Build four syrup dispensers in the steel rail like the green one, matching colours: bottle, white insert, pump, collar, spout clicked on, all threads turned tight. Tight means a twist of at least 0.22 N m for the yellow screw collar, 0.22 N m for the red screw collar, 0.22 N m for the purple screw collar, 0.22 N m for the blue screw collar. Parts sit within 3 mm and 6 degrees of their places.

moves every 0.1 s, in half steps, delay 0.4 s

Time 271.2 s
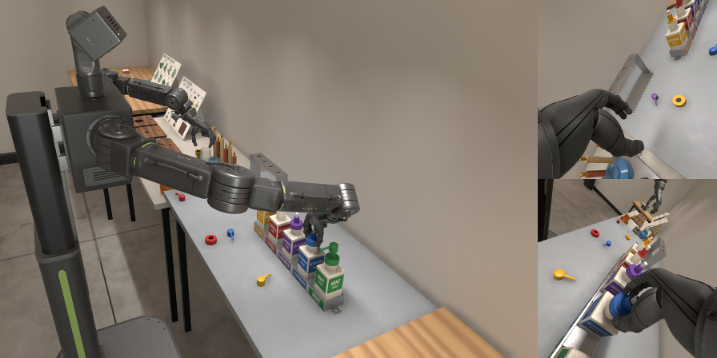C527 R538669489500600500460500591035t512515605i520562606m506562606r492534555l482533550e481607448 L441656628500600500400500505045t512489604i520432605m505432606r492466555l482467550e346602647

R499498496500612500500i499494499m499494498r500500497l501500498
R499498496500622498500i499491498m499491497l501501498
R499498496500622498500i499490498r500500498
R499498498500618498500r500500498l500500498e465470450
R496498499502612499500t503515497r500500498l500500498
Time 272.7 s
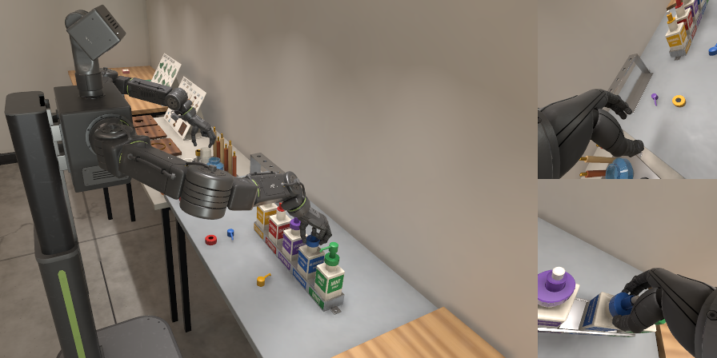C527 R538669488499600500599501489032t513516605i520561605m505560605r492534548l482534544e473600432 L442657628500600500400500505045t512489604i520432605m505432606r492466555l482467550e346602647

R499498498t500498500i500503500m500503500
R498498500500476500500t500496500i500505500m500506500r500500502l500500501
R498500500500440500500l500500503
R500500500500404500500
R498500500500384500500r500500502l501499502
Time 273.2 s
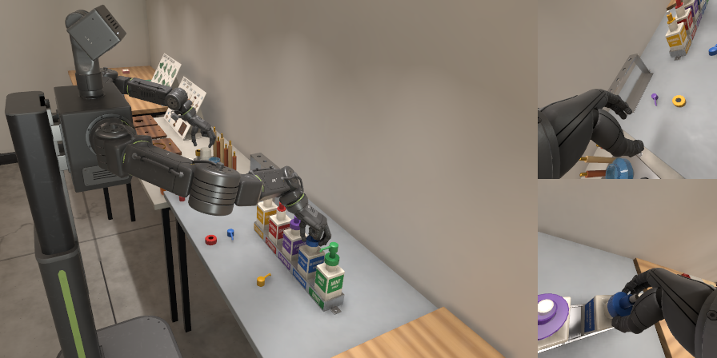C527 R538669488500600500597500476038t513514605i520564605m505563605r492534550l482533545e474600434 L441656628500600500400500505045t512489604i520432605m505432606r492466555l482467550e346602647

R498498500500380500500l501499502
R500498500502384500500l500500501
R502496500502388499500r499500502l500501502
R504496501502390499500l500500501
R501494502502388499500l500500501
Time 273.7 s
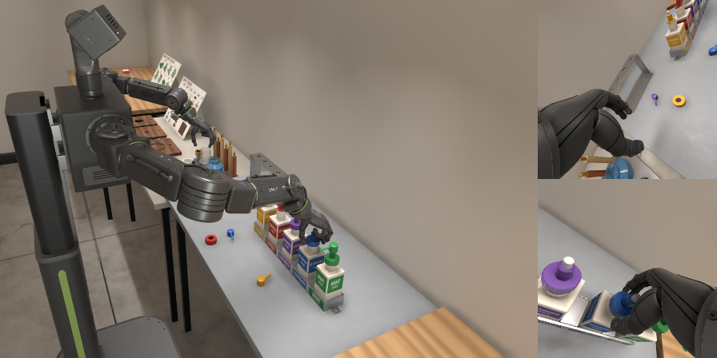C527 R537669488498600498593502538045t513510605i520568605m505568605r492534552l482532548e469600427 L441656628500600500400500505045t512489604i520432605m505432606r492466555l482467550e346602647

R499496504504384499500r500500502l500500501e541516551
R497496505504378499500
R499496506504376499500
R497496505502380500500
R495496505502412500500
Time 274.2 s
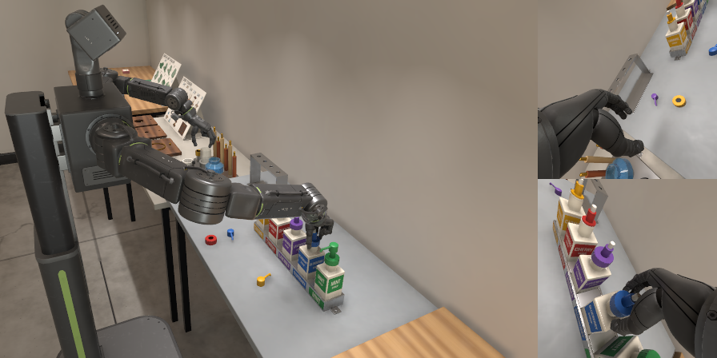C527 R538669488499600498535503594045t513510605i520568605m505568605r491534555l482533550e472603431 L441656628500600500400500505045t512489604i520432605m505432606r492466555l482467550e346602647

hold
R496498499500484500500
hold
R497500497
hold
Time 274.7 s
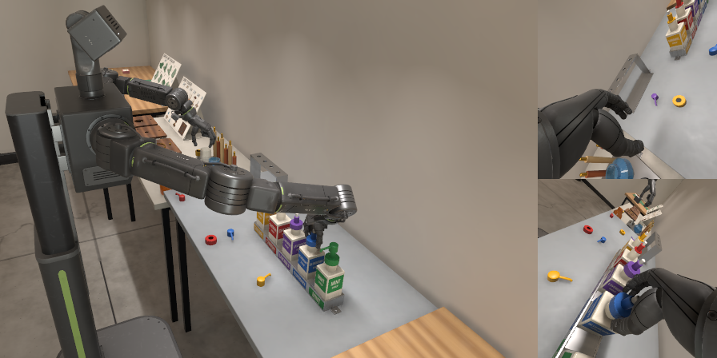C527 R538669490500600500463500593045t513510605i520568605m505568605r492534556l482533550e481607447 L442657629500600500400500505045t512489604i520432605m505432606r492466555l482467550e346602647

hold
R498498501t500505500i500495500m500495500
hold
Ri500495500m500495500
R498498500t500504500i500494500m500495500
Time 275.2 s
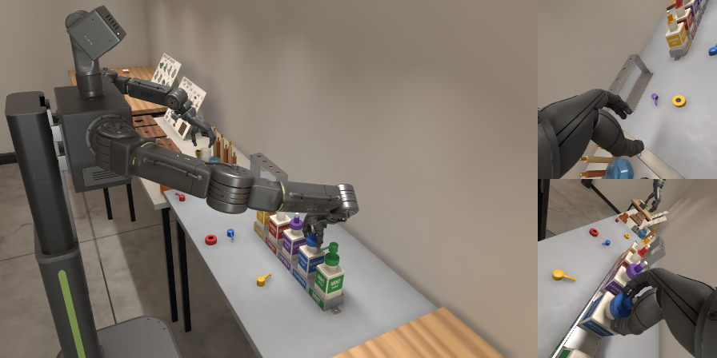C527 R538669489500600500461500592045t513510605i520568605m505568605r492534556l482533550e481607447 L442656628500600500400500505045t512489604i520432605m505432606r492466555l482467550e346602647

Rt500500499i500494500m500495500
R498498500500510500500t500499500i500494500m500495500
R500498500498546500500t500507499i499497499m500498499r500500499
R500500498498586500500t501520496i498493498m500494497r500500498l500500498e462480425
R499500496500616500500t503531491i498489497m500490496l501500498
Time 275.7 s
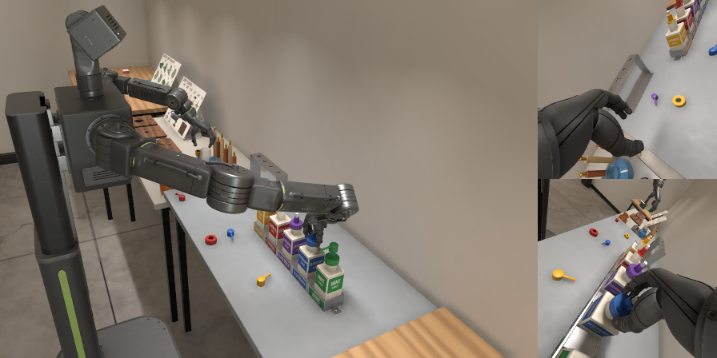C527 R538669489500600500461500592035t513514605i521562606m505561606r492534556l482533550e481607447 L441656628500600500400500505045t512489604i520432605m505432606r492466555l482467550e346602647

R497498493500626498500t504530490i498485496m500488495r500500497
R497498495502622499500t504530490i498483495m500486495l501501498
R499498498502616499500t505529491r500500498
R498498500503588497500m499485495r500500498l500500498
R498496500503552497500t509529491i497484496r500500498l500500498
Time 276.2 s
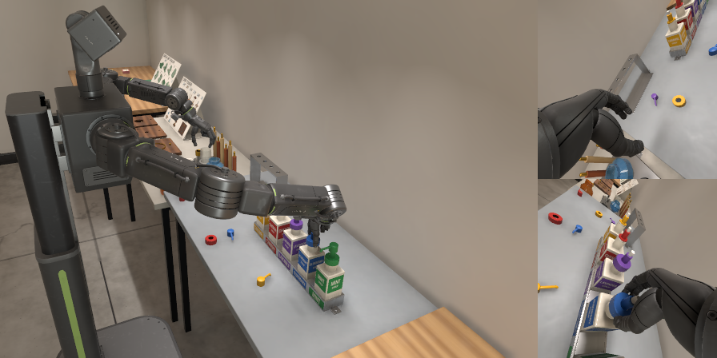C527 R538669489499600498519502598031t511517604i520561605m505560605r492534554l482533549e474603434 L441656628500600500400500505045t512489604i520432605m505432606r492466555l482467550e346602647

Rt512529490i497485496r500500498
hold
Rt514530490m499484494r500500498l500501498
hold
R500498498500514500500t515530490r500501498
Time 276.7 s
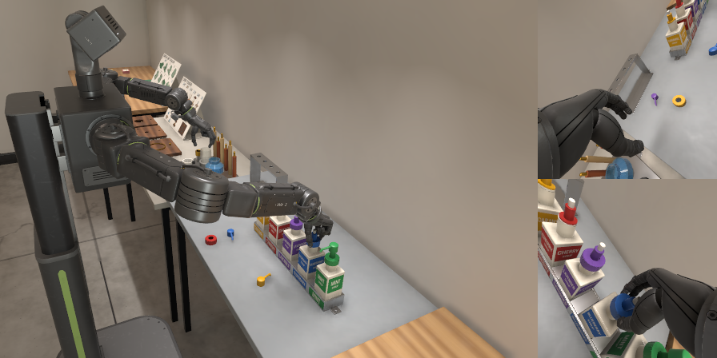C527 R538669489500600499569500573030t506517604i521559605m505561605r492534551l482533546e469600427 L441657629500600500400500505045t512489604i520432605m505432606r492466555l482467550e346602647

R499498498500534500500e504490501
R499498498500538500500t516530489l500501499
R498498500500528500500
Rt517531489r500501499
hold
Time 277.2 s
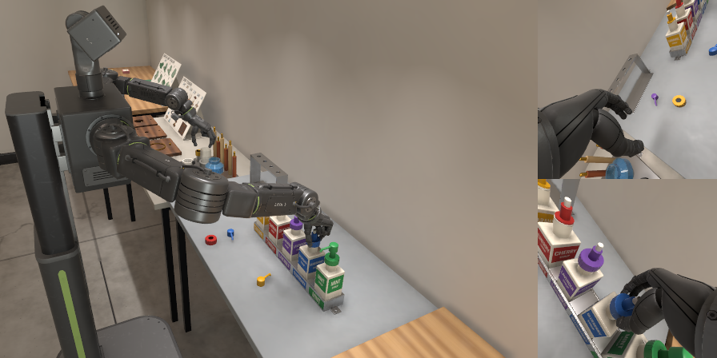C527 R538669489500600499573501568030t507517604i521559605m505560605r492534548l482534544e468600427 L441656628500600500400500505045t512489604i520432605m505432606r492466555l482467550e346602647

hold
Rt518531488i496484495r499501499
hold
Rt519531488
R499496496
hold
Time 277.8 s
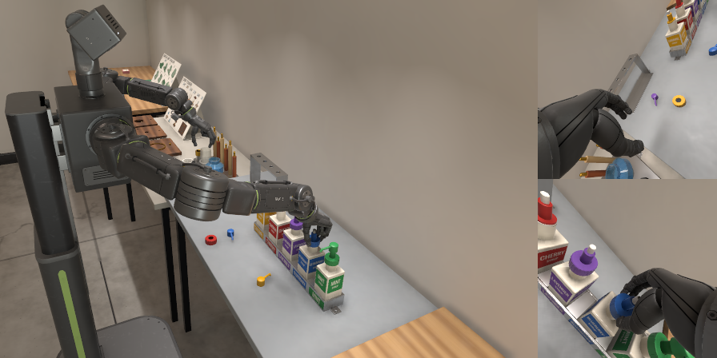C527 R538669489500600500580501560030t507517604i521559605m506560605r492535547l482535543e468599427 L442656628500600500400500505045t512489604i520432605m505432606r492466555l482467550e346602647

hold
Rt515530489i497484495
Rt509515497i498492498m499492498
Rt500499500i499500500m500500501
Ri500501500m500501500
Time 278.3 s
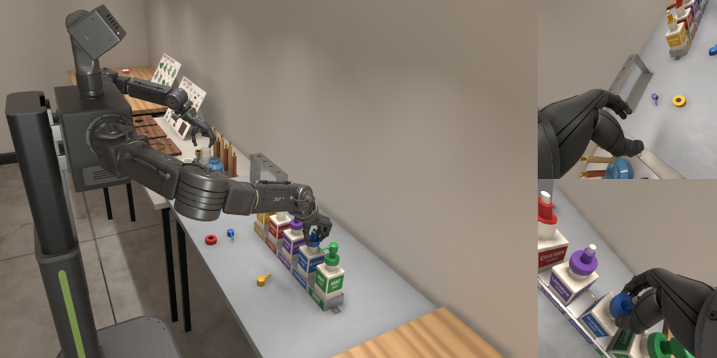C527 R538669489500600499580501560030t509517604i521560605m506560605r491536547l482535543e468599427 L442657629500600500400500505045t512489604i520432605m505432606r492466555l482467550e346602647

Rt500498500i500501500m500502500
Rt501498500i500502500m500502499
R498494500t501497500i500503500m500503500
R498474500t503492500i499509500m500508500r500500501l500500502
R498446500t503493500i499511499m500509500r500498505l500498504
R498414500t503495500i499507500m500506500r500499504l501497504
R498392501i499501500m500502500r500499506l501498504
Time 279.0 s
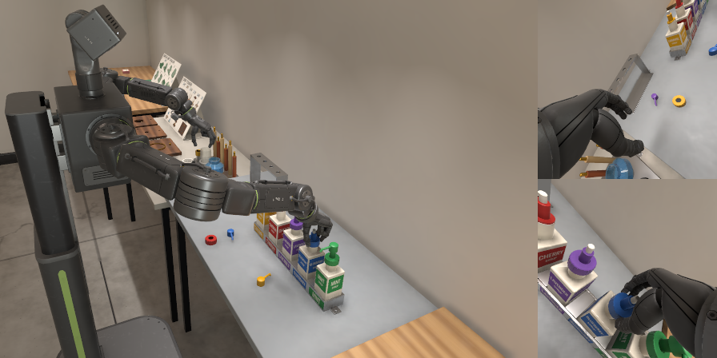C527 R538669488500600499581501559036t508514604i521563605m506563605r491536547l482535543e468599426 L441656628500600500400500505045t512489604i520432605m505432606r492466555l482467550e346602647

R498382501t501500500l500500502
R498378501m500499500r500499504l500500502
R498378500t501501500r500500502
R498380500l501500501
R498396500r500500501l501500501e499470504
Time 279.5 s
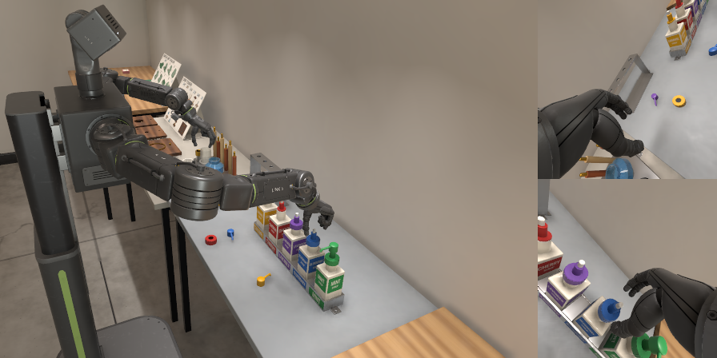C527 R538654488500600500581500559052t512507604i520572605m506571605r491534552l482533548e466596424 L441656628500600500400500505045t512489604i520432605m505432606r492466555l482467550e346602647

R498418500e504478507
R498450500e501482504
Re503492505
hold
hold
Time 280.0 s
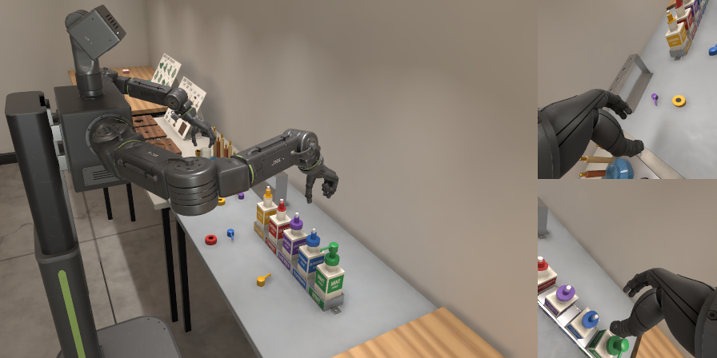C527 R538630489500600500581500559050t512508604i520571605m506571605r491534555l482533549e465591424 L442657628500600500400500505045t512489604i520432605m505432606r492466555l482467550e346602647

hold
hold
hold
hold
R498500501
hold
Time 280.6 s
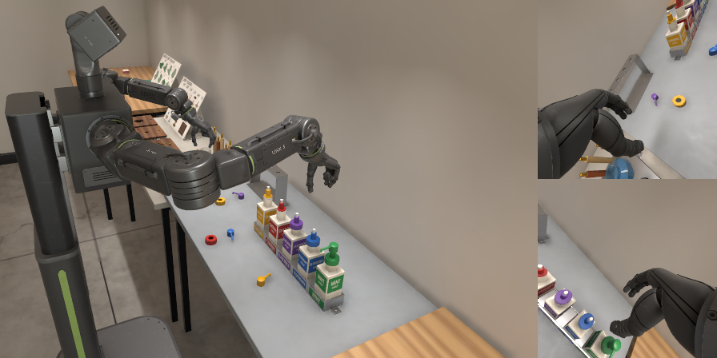C527 R538626489500600499581501559050t512508604i520571605m506571605r491534556l482533550e465590424 L441656628500600500400500505045t512489604i520432605m505432606r492466555l482467550e346602647

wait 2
L498500500
R496506499e500508500 L498506500e502504500
R496520499e500522500 L498520500e502518500
R498538500e500540500 L498538500e502534500
R498554500e502550500 L498554500e502548500
R498558500e500550500 L498558500e504550501
R498554500e500548500 L498554500e502550500
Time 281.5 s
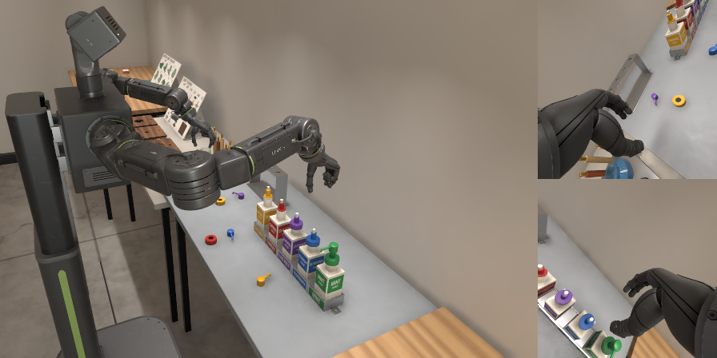C527 R538627489500600499581501559050t512508604i520571605m506571605r491534556l482533550e465591424 L441658628500600500400500505045t512489604i520432605m505432606r492466555l482467550e346603647

R498548500e500548500 L498550500e502550500
R498542500e501548502 L498544500e502548500
R498546500e501550502 L498548500e502550500
R498550500e502552500 L498552500e501554502
R498552500e500552500 L498552500e502552500
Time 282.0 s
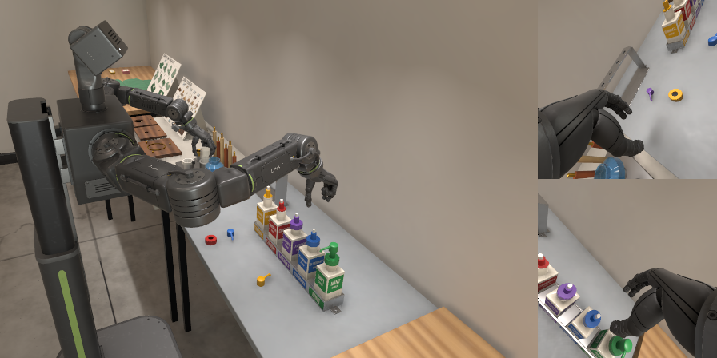C527 R538639489500600499581501559050t512508604i520571605m506571605r491534556l482533550e465602424 L442669628500600500400500505045t512489604i520432605m505432606r492466555l482467550e346613647

R498548500e500548500 L498548500e502550500
R498542500e500546500 L498544500e502546500
R496534499e501544502 L498534500e500544500
Re501532502 L498520500e500532500
R498508500
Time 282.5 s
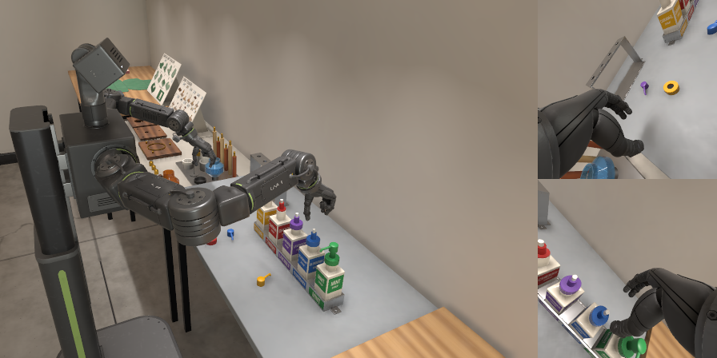C527 R538649489500600499581501559050t512508604i520571605m506571605r491534556l482533550e465613424 L442680628500600500400500505045t512489604i520432605m505432606r492466555l482467550e346624647

L498500500
R498500500
hold
hold
R496478501t500498500i500502500m500502500
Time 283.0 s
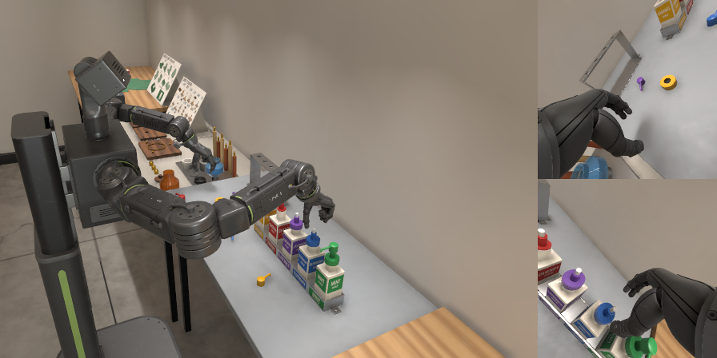C527 R538654489500600499581501559050t512508604i520571605m506571605r491534556l482533550e465619424 L441685629500600500400500505045t512489604i520432605m505432606r492466555l482467550e346630647

R488460507500498500500
R462454528500496498500
R434468552500492500500
R413486574500490500500
R402500586500488500500
R400512593500486500500e511490513
R399518595502486500500e517484523
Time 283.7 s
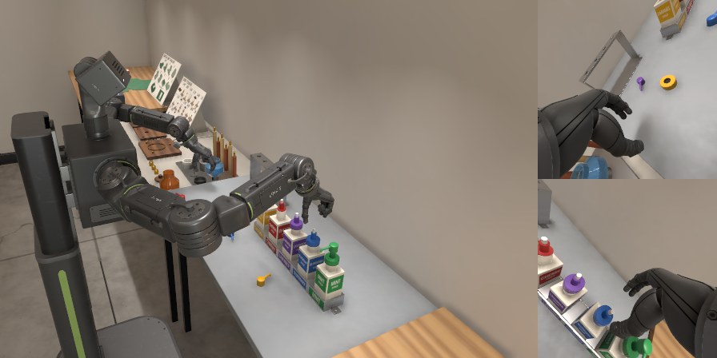C527 R535648492500600500580500560054t512506604i520573605m506572605r491534556l482533550e465618424 L442685628500600500400500505045t512489604i520432605m505432606r492466555l482467550e346630647

R401522598501486502500e525478533
R404524601501486502500e532478540
R408528603502486500500e540478557
R409530604500486500500e545476570
R413532605500486500500e547474579
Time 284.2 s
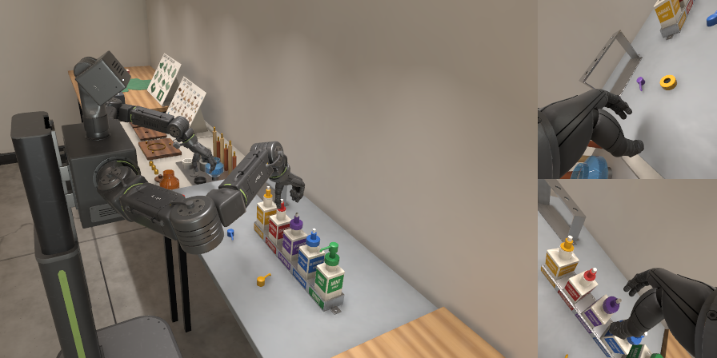C527 R515649510501600499575500567054t512506604i520573605m506572605r491534556l482533550e467615427 L441685629500600500400500505045t512489604i520432605m505432606r492466555l482467550e346630647

R415534607501486502500e548474592
R419536608502486500500
R423538609502486500500
R427540610502486500500
R430542611502486500500e533498629
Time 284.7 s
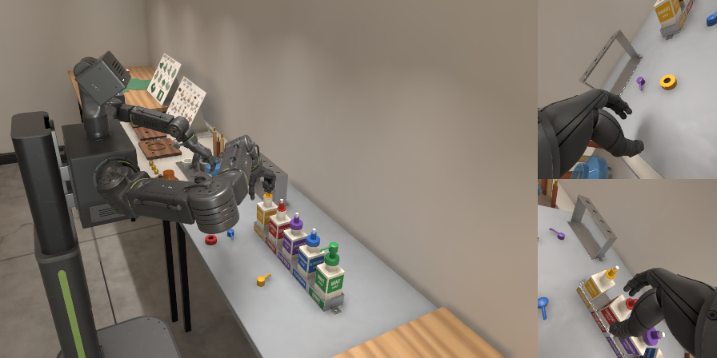C527 R496655532501600499568500574054t512506604i520573605m506572605r491534556l482533550e477610442 L441685629500600500400500505045t512489604i520432605m505432606r492466555l482467550e346630647

R434544614502486500500e526504634
R436546614502488500500e517510636
R440550613502488500500e509522636
R442552614502488500500e499528633
R448556613502488500500
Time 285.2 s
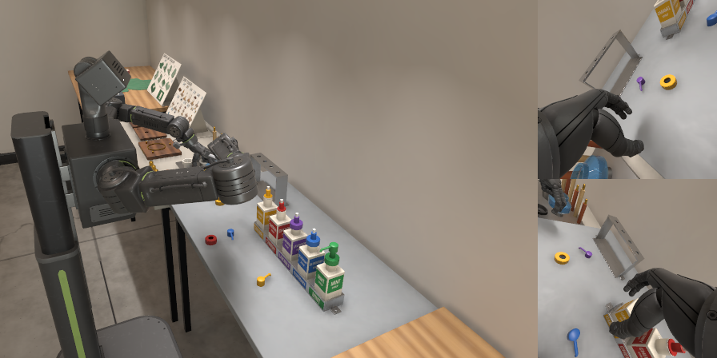C527 R480664556500600499560500580054t512506604i520573605m506572605r491534556l482533550e485608468 L441685629500600500400500505045t512489604i520432605m505432606r492466555l482467550e346630647

R451560612502488499500
R456570607502488499500
R462576600502490499500e474558603
R471578577502492500500e475558580
R482570551e478548558
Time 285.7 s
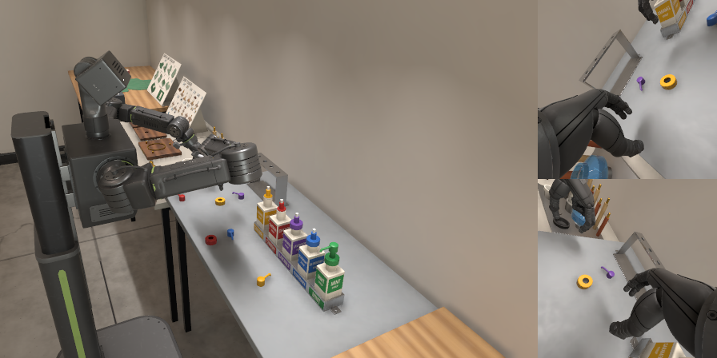C527 R467676581500600499552501585054t512506604i520573605m506572605r491534556l482533550e485614497 L441685629500600500400500505045t512489604i520432605m505432606r492466555l482467550e346630647

R492548525
R498524508502498499500
hold
R500500498
hold
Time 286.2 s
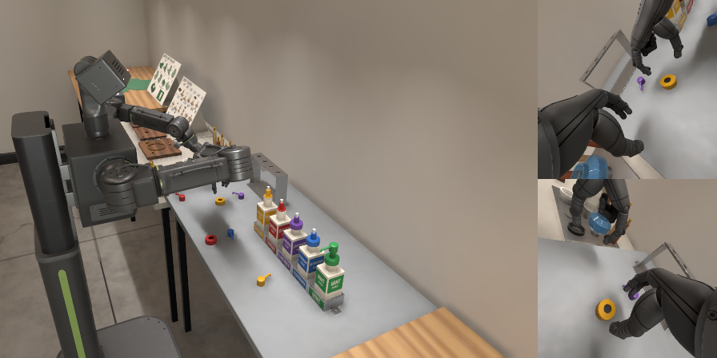C527 R460691599500600499547501588054t512506604i520573605m506572605r491534556l482533550e480624513 L441685629500600500400500505045t512489604i520432605m505432606r492466555l482467550e346630647

hold
hold
R501498496
hold
R501498496
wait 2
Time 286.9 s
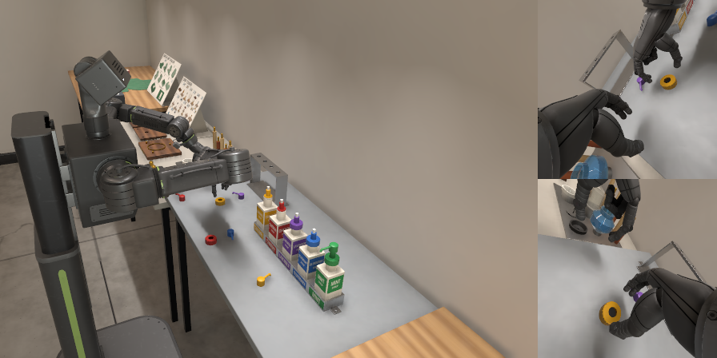C527 R460693600500600500546500589054t512506604i520573605m506572605r491534556l482533550e480625513 L441685629500600500400500505045t512489604i520432605m505432606r492466555l482467550e346630647

R500516498
R499532498
R499544498
R499544498t500504500i500498500m500497500
R499536498t500506500i500495500m500495500
R499528498
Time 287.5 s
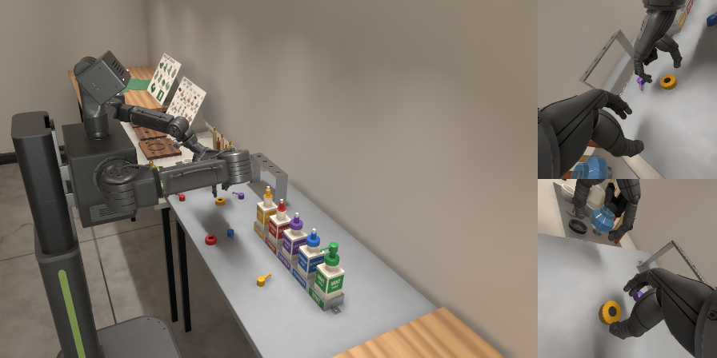C527 R461695600500600500546500589054t512506604i520573605m506572605r491534556l482533550e480627513 L441685629500600500400500505045t512489604i520432605m505432606r492466555l482467550e346630647

R500514498500502500500t500505500i500495500m500495500
Rt500504500i500495500m500495500
Rt500504500i500495500m500495500
Rt500504500i500495500m500495500
Rt500504500i500495500m500495500
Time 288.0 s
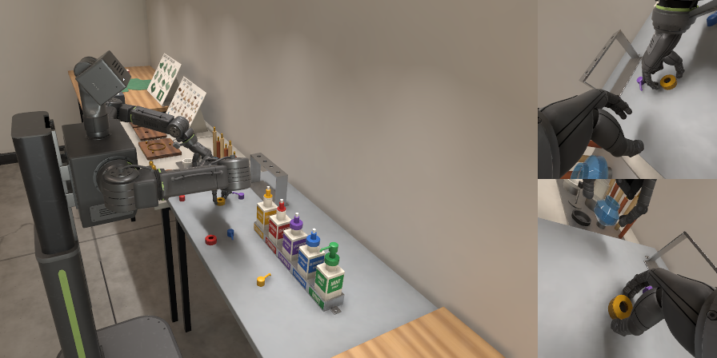C527 R461703600500600500546500589043t512512604i520568605m506568605r491534556l482533550e479632514 L441685629500600500400500505045t512489604i520432605m505432606r492466555l482467550e346630647

Rt500499500i500495500m500497500
Rt500502500i500499500m500498499
Rt501509499i500497499m500497498r500500498l500500499
Rt501516497i499496499m500495498l500500498
R499494496t501516497i499494499m500494498r500500497l501500498
R501472494500498500500t501516497i499492498m499492498l501500498e503478497
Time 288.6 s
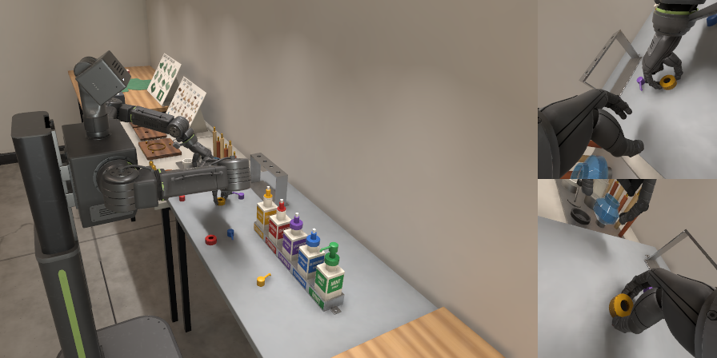C527 R461703600500600500547500588035t512514604i520561606m506561606r491534556l482533550e479632514 L441685629500600500400500505045t512489604i520432605m505432606r492466555l482467550e346630647

R506442491500496500500t501515497r500500498l501501498e510458486
R518412477502490500500r500500498l500500498e516438467
R529396464500484500500r500500498l500500498e521426445
R545392449500478500500e524422424
R554394439500472500500r500500498l500501498
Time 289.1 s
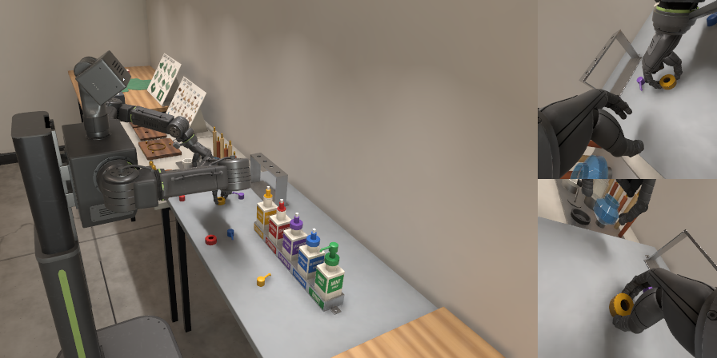C527 R461701600500600500546500589032t513517604i520561605m505561605r491534553l483533547e480629513 L441685629500600500400500505045t512489604i520432605m505432606r492466555l482467550e346630647

R562402430500470500500
R567408426500468500500
R570414422500466500500r500501498l500501499
R572418421500464500500
R575426417500462500500
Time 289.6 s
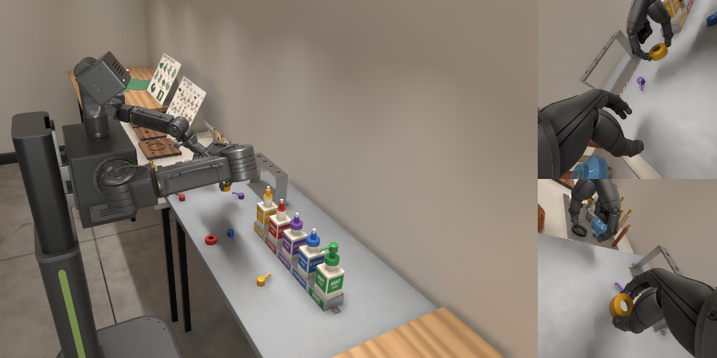C527 R469680591500600500533500594032t513516604i520561605m505561605r492534550l482534545e485614497 L441685629500600500400500505045t512489604i520432605m505432606r492466555l482467550e346630647

R578428414500460500500
R581436410500460502500
R581442408500460502500t500515497r500501499l500500499e497518434
R583456409500458500500
R581470412500460500500
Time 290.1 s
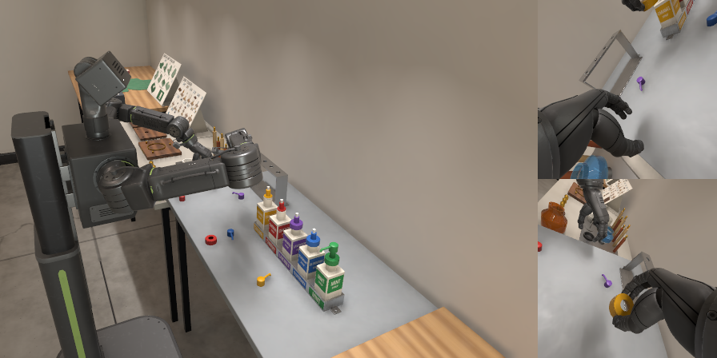C527 R484662575501600500508499600032t513516604i520561605m505561605r492535548l482535543e486611475 L441685629500600500400500505045t512489604i520432605m505432606r492466555l482467550e346630647

R565496427498466500500
R545516447498476500500
R523520471
R510514486
hold
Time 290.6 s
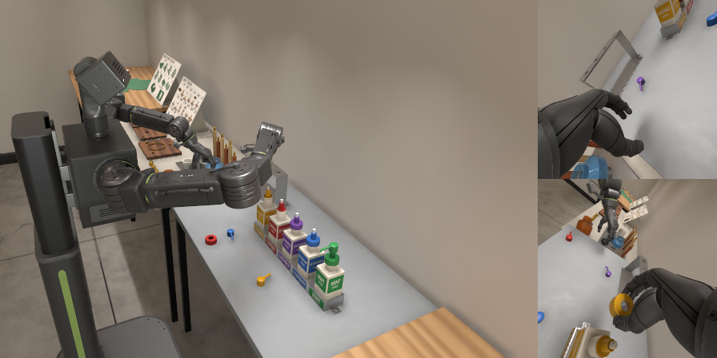C527 R502652556500600501479499598032t512516604i520561605m505561605r492535547l481535542e486616463 L441685629500600500400500505045t512489604i520432605m505432606r492466555l482467550e346630647

hold
hold
hold
hold
hold
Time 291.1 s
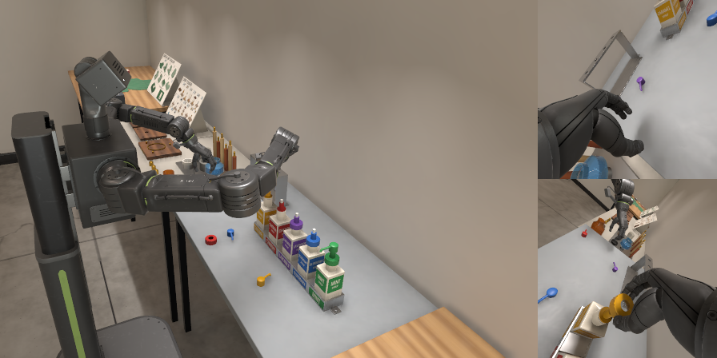C527 R506655551500600500471500596032t512516604i520561605m505561605r492535547l481535542e486618462 L441685629500600500400500505045t512489604i520432605m505432606r492466555l482467550e346630647

hold
R498498500
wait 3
R497500495
R498502491i499492499m501493499r500501500
R498514491
R499528494
R499538498
R499540498e500512498
R499536498
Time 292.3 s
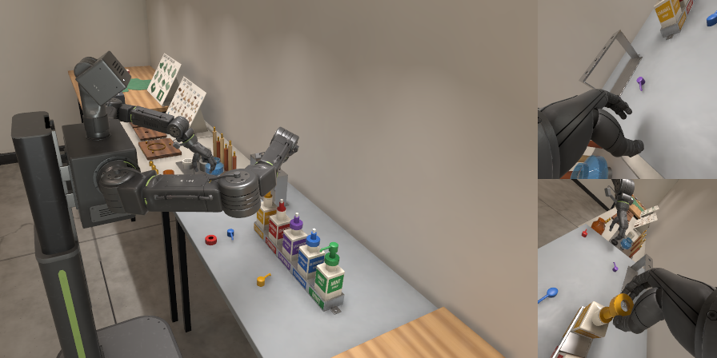C527 R506655551500600500472500596032t512516604i520561605m505561605r492536547l481535542e486618461 L441685629500600500400500505045t512489604i520432605m505432606r492466555l482467550e346630647

R499532498
R499526498
R499520498
R499512498
hold
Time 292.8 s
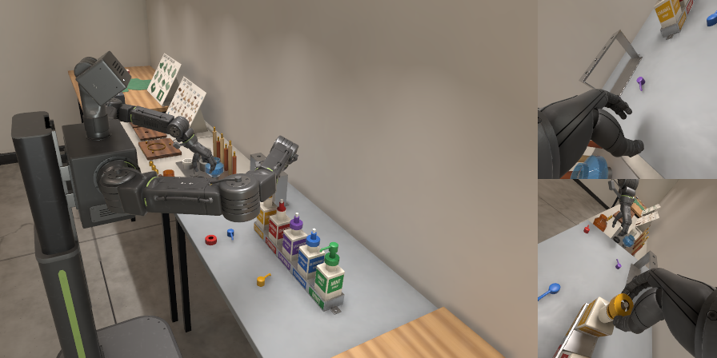C527 R506663551500600500471500596032t512516604i520561605m506561606r492536547l481535542e486621461 L441685629500600500400500505045t512489604i520432605m505432606r492466555l482467550e346630647

Rt502515497
hold
hold
R499502498500542500500
R500502498500584500500
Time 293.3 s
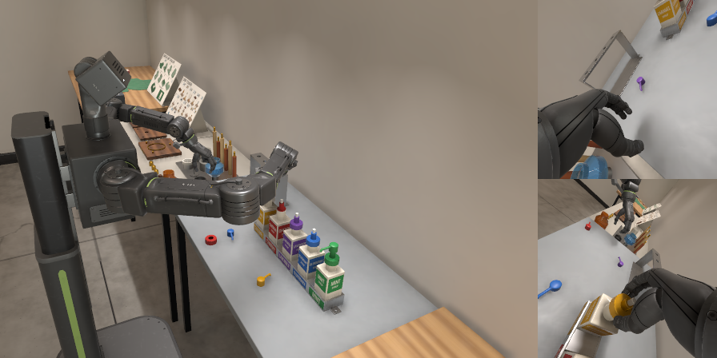C527 R506666550500600500472500596032t512516604i520561605m506561606r492536547l481535542e486622461 L441685629500600500400500505045t512489604i520432605m505432606r492466555l482467550e346630647

R499502498500618500500e485448468
R499502498502626500500
R499502498502628500500
R499502498502630500500
R499502498502630499500t504515497m499492498
R499500498500630498500e505452581
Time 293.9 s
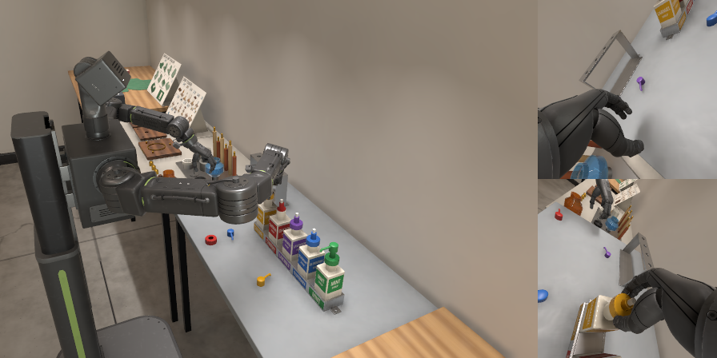C527 R506666550500600499518501598032t512516604i520561605m506561606r492536547l481535542e484616456 L441685629500600500400500505045t512489604i520432605m505432606r492466555l482467550e346630647

R497502497500630498500e494418610
R497502497499632498500e476390634
R497502497499632498500e458386650
R497502495497624497500t502512498i499494499m500494499e446402650
R499500496499590498500t500504500i500498500m500498500e450432614
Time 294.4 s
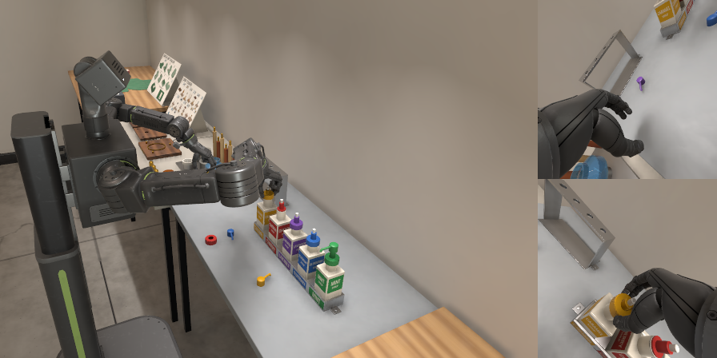C527 R506667550499600500590501543032t512516604i520561605m505561606r492536547l481535542e484606467 L441685629500600500400500505045t512489604i520432605m505432606r492466555l482467550e346630647

R499500496498552500500t500499500i500501500m500501500
R499500496500518500500t500499500i500501500m500501500e480480532
R499500496500502500500t500498500i500502500m500502500
R499500498500496500500t500498500i500502500m500502500
R499498498500488500500t500495500i500505500m500506500r500499501l500500501e496492499
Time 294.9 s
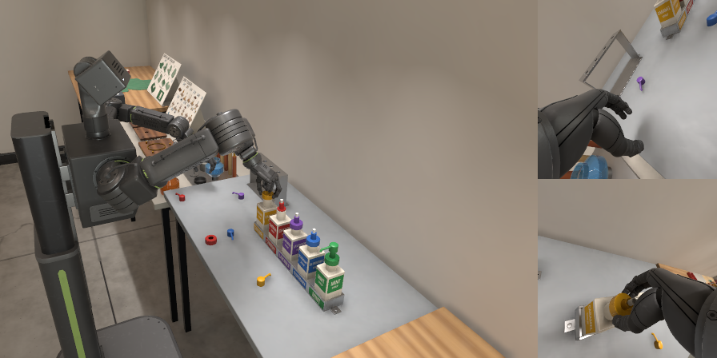C527 R506667550500600500592500461033t513516604i520562606m505562606r492536547l481535542e476588492 L441685629500600500400500505045t512489604i520432605m505432606r492466555l482467550e346630647

R500498498500454500500t500496500r500500503l501498502
R500498498500416500500r500499504l500499504e516506426
R499500498500386500500m500501499l501498504e538544382
R499500498502376500500r500498504l500499505e547576361
R501498496502374500500r500499504e541590362
